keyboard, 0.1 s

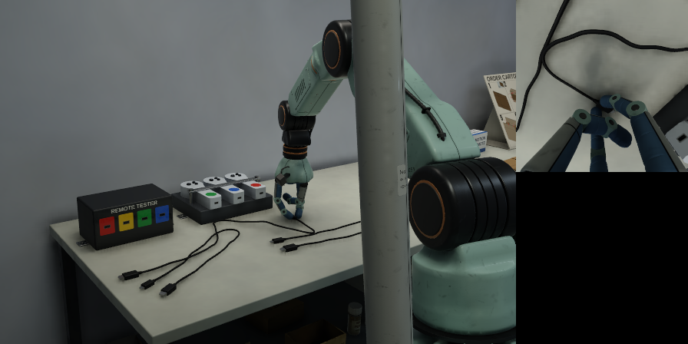R 93 507 1333, -1 100 0, -59 -1 81, 20, tips 0 28 102, 7 1 146, -18 0 149. Base. Camera 525, 0 29 96, 100 -1 0

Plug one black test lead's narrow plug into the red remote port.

> x15 middle 4 6 -2
